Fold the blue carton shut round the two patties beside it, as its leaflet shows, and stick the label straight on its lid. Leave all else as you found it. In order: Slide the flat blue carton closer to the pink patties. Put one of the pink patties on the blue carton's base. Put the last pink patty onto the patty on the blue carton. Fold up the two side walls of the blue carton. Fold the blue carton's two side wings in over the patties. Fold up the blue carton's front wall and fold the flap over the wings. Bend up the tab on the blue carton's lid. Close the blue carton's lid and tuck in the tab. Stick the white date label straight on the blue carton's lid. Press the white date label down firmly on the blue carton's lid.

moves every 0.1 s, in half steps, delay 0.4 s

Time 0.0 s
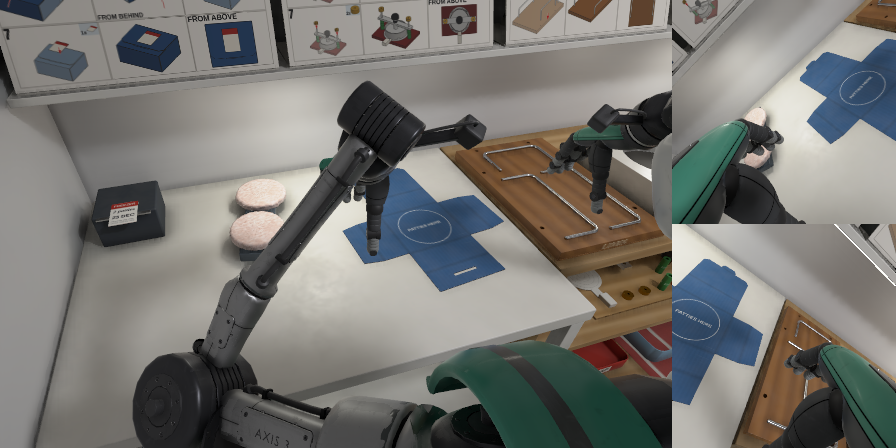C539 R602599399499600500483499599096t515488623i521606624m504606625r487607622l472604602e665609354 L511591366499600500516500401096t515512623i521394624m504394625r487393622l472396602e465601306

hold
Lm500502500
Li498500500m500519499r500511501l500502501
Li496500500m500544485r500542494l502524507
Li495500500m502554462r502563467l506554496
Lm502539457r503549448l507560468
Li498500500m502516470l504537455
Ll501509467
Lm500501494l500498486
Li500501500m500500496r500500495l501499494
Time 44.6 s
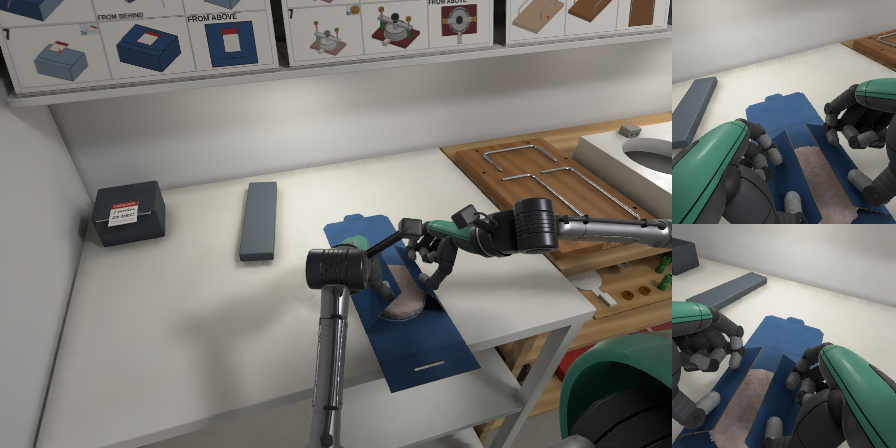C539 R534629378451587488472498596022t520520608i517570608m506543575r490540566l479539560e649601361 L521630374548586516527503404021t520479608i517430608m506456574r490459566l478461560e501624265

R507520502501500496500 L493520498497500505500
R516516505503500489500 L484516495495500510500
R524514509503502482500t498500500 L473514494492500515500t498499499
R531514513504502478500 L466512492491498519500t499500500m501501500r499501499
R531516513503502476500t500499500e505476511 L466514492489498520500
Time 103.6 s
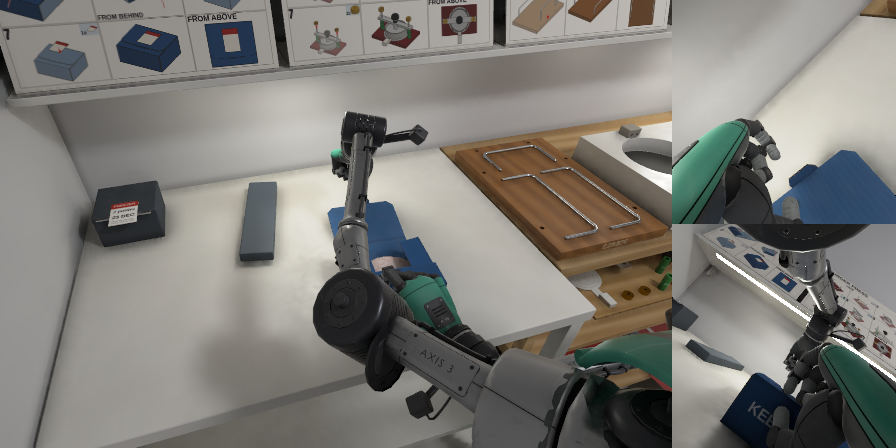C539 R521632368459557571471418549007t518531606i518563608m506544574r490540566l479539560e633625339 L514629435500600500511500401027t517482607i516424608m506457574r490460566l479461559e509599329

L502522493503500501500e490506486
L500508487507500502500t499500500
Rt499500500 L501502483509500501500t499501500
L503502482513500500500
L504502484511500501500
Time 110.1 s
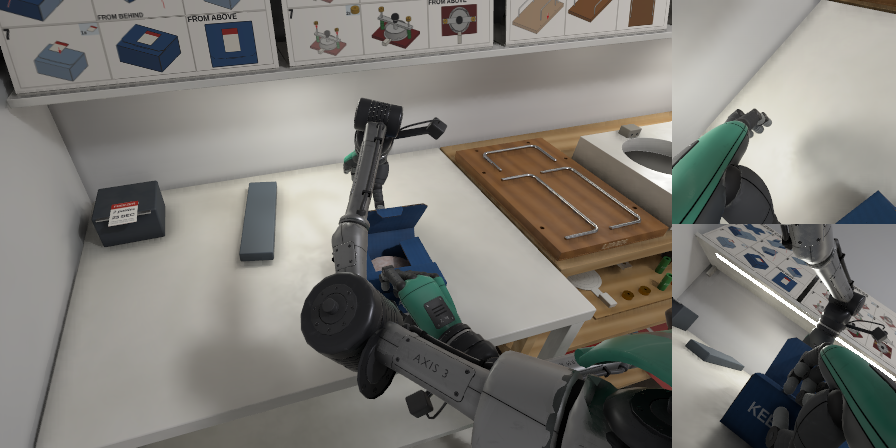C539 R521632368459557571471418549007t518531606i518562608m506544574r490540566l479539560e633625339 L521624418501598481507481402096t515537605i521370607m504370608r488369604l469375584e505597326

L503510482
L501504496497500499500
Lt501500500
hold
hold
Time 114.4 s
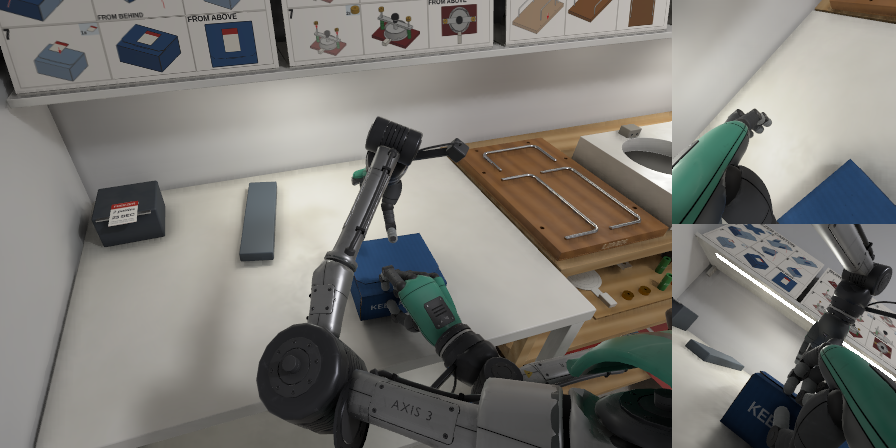C539 R521632368459557571471418549007t518532606i518563608m506544574r490540566l479539560e633625339 L524621403501599490506490401096t515536606i521370607m504370608r488369604l469375584e495600310

L501502502e524540511
L501502502e519528509
hold
hold
hold
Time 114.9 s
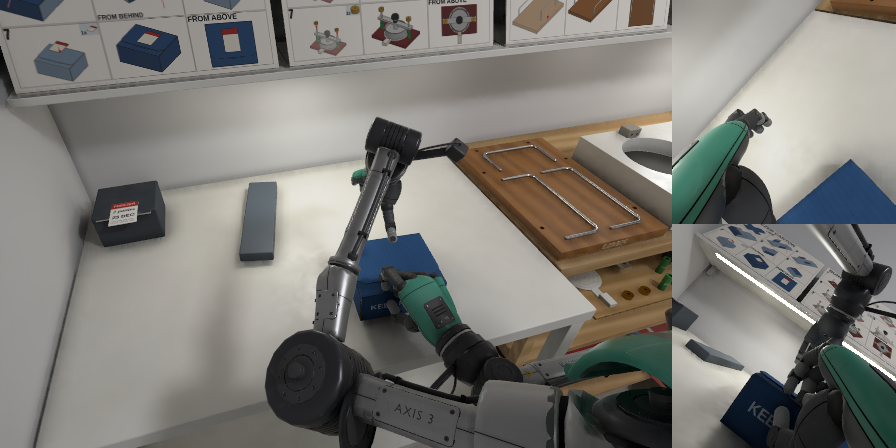C539 R521632368459557571471418549007t518532606i518563608m506544574r490540566l479539560e633625339 L524621403501599490506490401096t515536606i521370607m504370608r488369604l469375584e497605312

Li500501500
Lt500497503i499504504m500509504r500503502
Lt502491508i497511510m500543507r499523509l501509510
Lt500485513i495519514m501573488r500569501l504543522
Lt496481513i496520512m502568469r502581473l508576504
Rt500500501 Lt499485508i498513507m501539464r503558456l508572467
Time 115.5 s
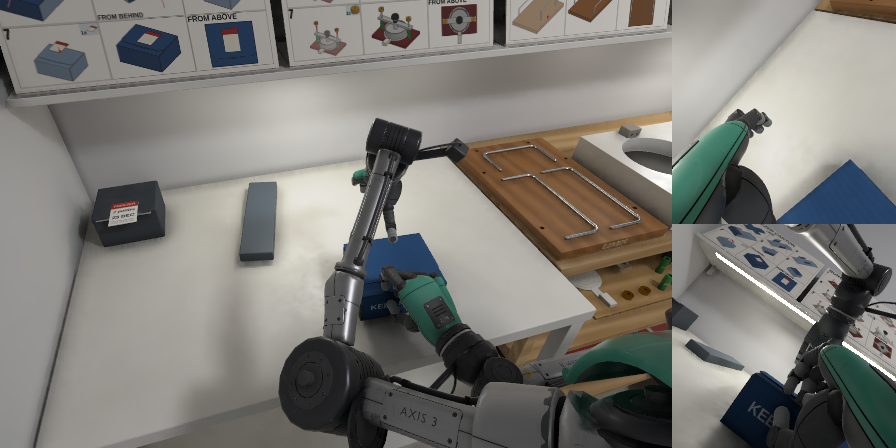C539 R521632368459557571471418549007t518532606i518563608m506544574r490540566l479539560e633625339 L524621403501599490507490401096t515536606i521371607m504370608r488369604l469375584e500608313

Lt501491504i499506503l504537457
Ll501507473
Lm500502496l500500491
Lm500501497r500500495l501500496
Re503520482
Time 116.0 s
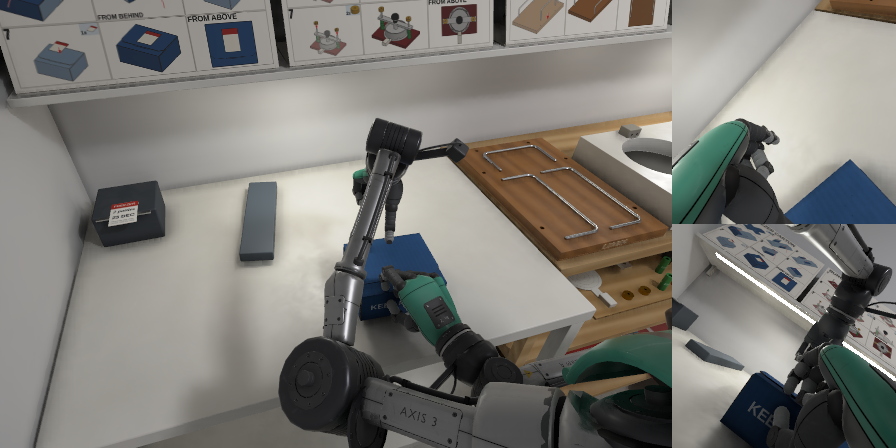C539 R521632368459557571471418549007t518532606i518563608m506544574r490540566l479539560e633625339 L524621403501599490507490401077t514515622i516393623m506454581r489458577l478460577e500608313

Re506536465 Lr500500498
Re506538458 Lr500500499
Rt500499500e503534457
hold
hold
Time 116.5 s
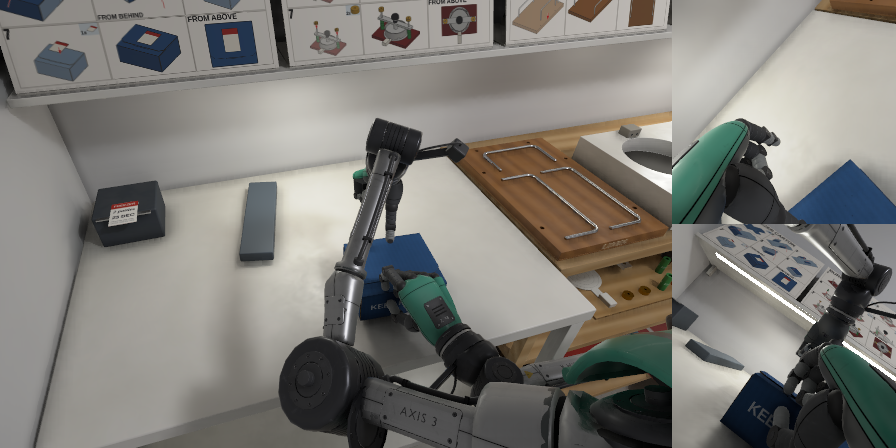C539 R521632368459557571471418549007t518532607i518563608m506544574r490540566l479539560e633626338 L524621403501599490507490401072t516512623i515394624m506456575r490460566l479460560e500608313

hold
R506486486t500496500i500501499e502496508 L488498510506500500500t500497501i500509502
R515466472t499489501i499508499e506490519 L475494520513498502500t500491502i500515502
R541458485496500499500t497486501i498515500e527486540 L472492525518498503500t500489501i500516501
R569468508492502496500t497485507i497518508e554496540 L474490525518498503500t500488500i500511500
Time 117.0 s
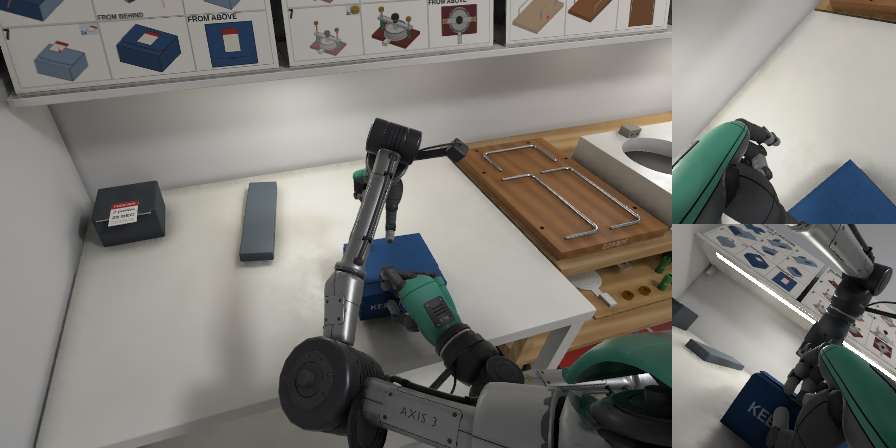C539 R521632368459557571471418549007t518531606i518562608m506544574r490540566l479539560e634632330 L524621403501599490507490401072t515512623i515394624m506456574r490460566l479460560e500608313

R589478529490502495500t498486512i498518516e571512526 L476492524518498503500t500490500i500511500
R596484539487504493500t500487515i500511515 L474492525517498501500t500489500i500512500
R598486545487504493500t503491510 L472494523517498501500t500488500i500511500
R598486545490502495500t501497504i500503503e586502520 L472492523518496503500t500490500i500512500
R599488543490502495500t501499501e588496519 L474492523518496503500t500490500i500505500
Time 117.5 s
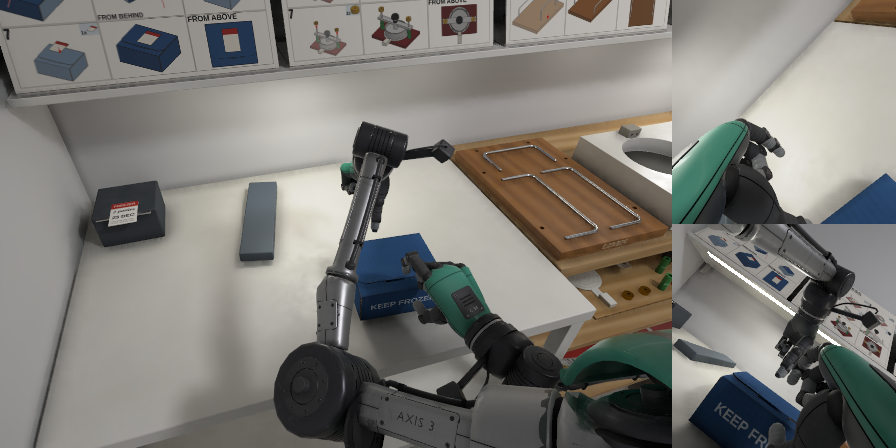C539 R532624367461561569470420553033t515514611i515580613m506544574r490540566l479539560e640631337 L518619410499600503508503400049t515498625i515414626m506456574r490460566l479460560e499608311

R599486543490504495500e584492516 L474492525518498503500t500491500i500506500
R597486543487504493500e583488510 L474492525516498504500t500490500
R597488543487504493500t499499500e586482507 L474492525515498502500t500492498i501513497m500500499r500500499l500500499
R597488543489504493500e587478502 L474492525517498501500t499499500i499501500m501500500r501500500l500501500
R598488545490504495500t499500500e585474499 L474494523518498503500t499499500
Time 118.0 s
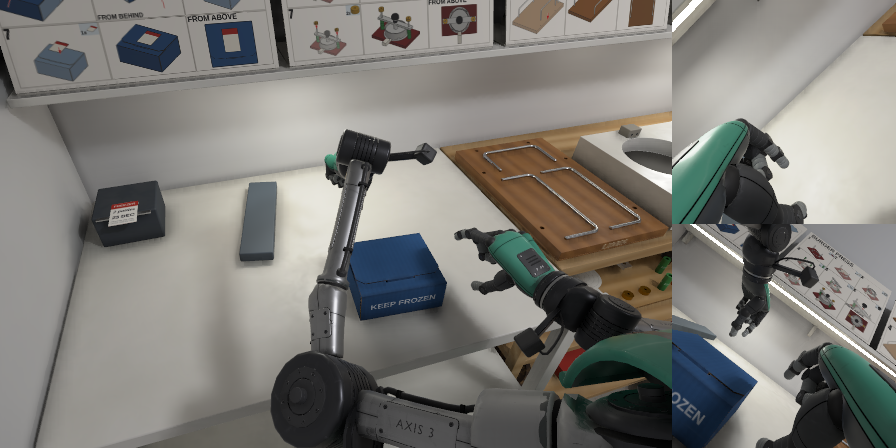C539 R559621378465570563467428561049t516504624i515591625m506544574r490540566l479539560e663633342 L510617417497598518510519402025t515482625i516429626m506456574r490460566l479460560e498609309

R597486543488502495500e587468496 L474494523518498503500i499495501m500500501
R597486543487502493500e586462492 L472494525518498503500t500499500r499500500
R595486544489504493500e584456487 L474492525518498503500
R597486543490504495500e582452481 L474492523518496503500
R597488543488502495500e581448477 L474494523518498503500
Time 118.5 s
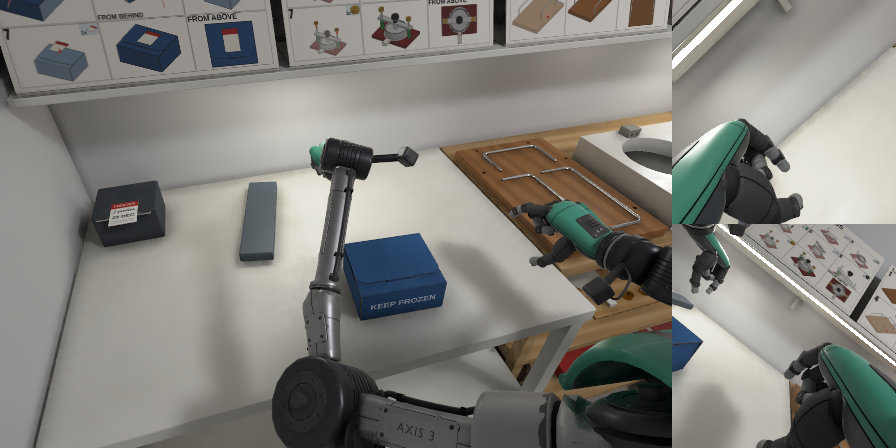C539 R586618390471578556466437570050t515503624i515591625m506544574r490540566l479539560e687628343 L503615424495594533511533406016t515475624i515433626m507457574r491460566l479461560e498610308

R598488545487502493500e575444473 L474496525517498501500
R598486545487504493500e568442470 L474494525517498501500
R597488543488504495500e563442466 L474492525518498503500
R597488543488502495500 L474494525518496503500
R597486543490502495500 L472492525518496503500
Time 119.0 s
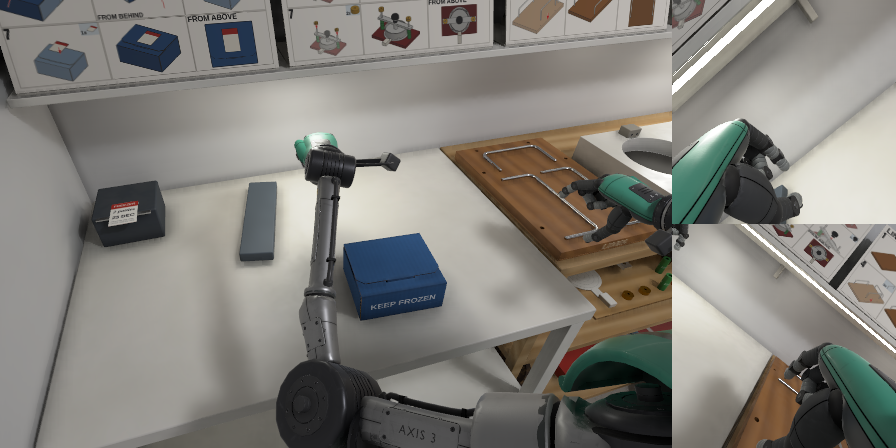C539 R613615402476585548464447577050t515503624i515591625m506544574r490540566l479539560e710615339 L496613432492588547512548413015t515474624i515433625m506456575r490460566l478461560e499612308

R597488543489504493500 L474494525516498504500
R597488543487504493500 L474494525518498503500
R597486543488502495500 L474494525517498501500
R590488541490502495500 L475496522515498502500
R556492525 L485496513
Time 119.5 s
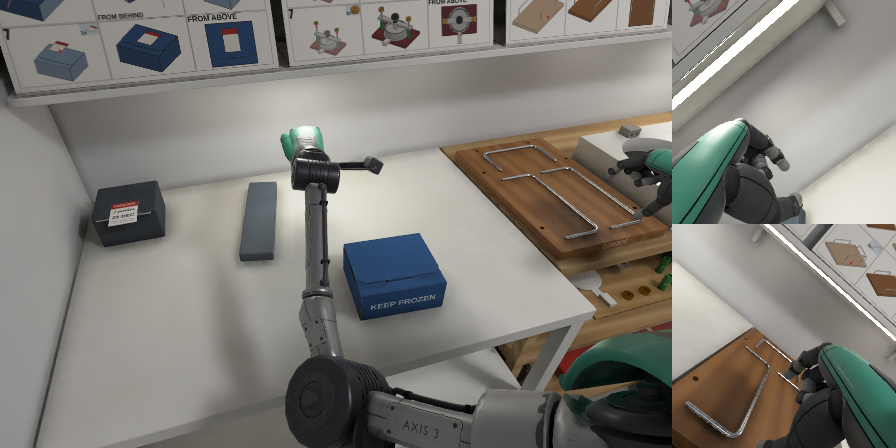C539 R639612413482590539463457583050t515503624i515591625m506544574r490540566l479539560e726600330 L488611440489579560513561422015t515474624i515433625m506456575r490460566l478461560e501613311

L495498504504498501500
R502500499
hold
hold
L500500500
